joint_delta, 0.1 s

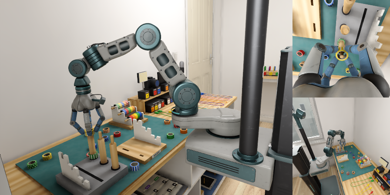R joints -29 -11 22 94 0 64 -13, 517 339 960, 0 0 -100, 60 80 0, 35, tips 0 -25 157, 28 0 157, 0 28 157, -25 0 157. Torso joints 577. Base. Camera -181 799 1294, 61 -75 -26, -78 -62 -7

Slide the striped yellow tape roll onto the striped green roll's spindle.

R502497518526500455501485t500505498i490502496m502490496r510502496 B500500500
